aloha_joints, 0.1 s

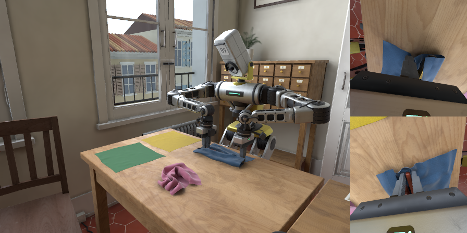R joints 84 16 -95 102 83 -84 2, 376 1 756, 0 0 -100, -100 9 0, 18. L joints 82 58 -94 122 80 -83 -26, 361 212 754, 0 0 -100, 100 -2 0, 0. Torso joints 273. Base. Camera 1269 690 1210, -67 -70 -24, -72 69 -1
[1.427, 1.009, -1.641, 2.136, 1.399, -1.449, -0.451, 0.00, 1.466, 0.275, -1.662, 1.781, 1.444, -1.474, 0.038, 0.16, 0.273, 0.000, 0.000, 0.000]

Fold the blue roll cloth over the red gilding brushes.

[1.422, 1.007, -1.644, 2.133, 1.395, -1.446, -0.451, 0.00, 1.468, 0.268, -1.663, 1.774, 1.448, -1.481, 0.038, 0.00, 0.273, 0.000, 0.000, 0.000]
